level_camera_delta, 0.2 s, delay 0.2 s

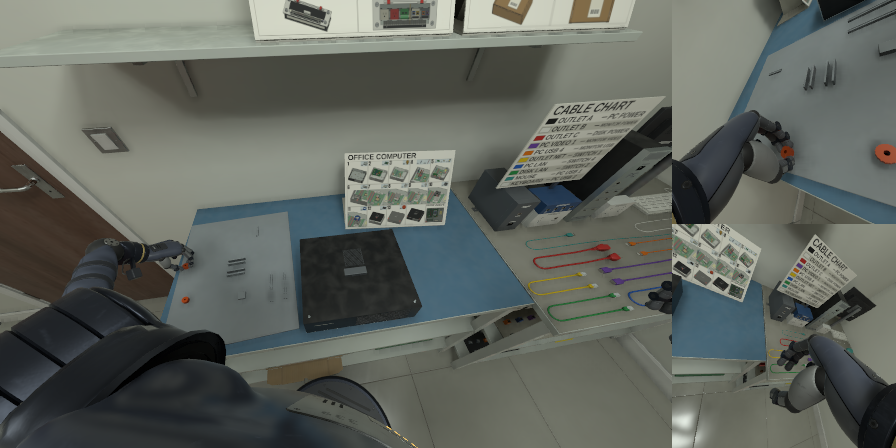R 513 356 108, 0 100 0, 36 0 93, 36, tips 15 21 124, 24 72 125, 6 72 125, -10 40 66, -21 39 59. L -533 697 400, 0 100 0, -66 0 -75, 10, tips 15 -35 123, 24 -59 125, 6 -60 125, -10 -40 62, -21 -40 56. Base. Camera 727, 0 76 65, 100 0 0

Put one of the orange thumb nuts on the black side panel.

R501501500t500500500m500501501r500500499l500500500 L556471518500503500490t502490497i498506498m500506497r500500497l500500497 B500500500
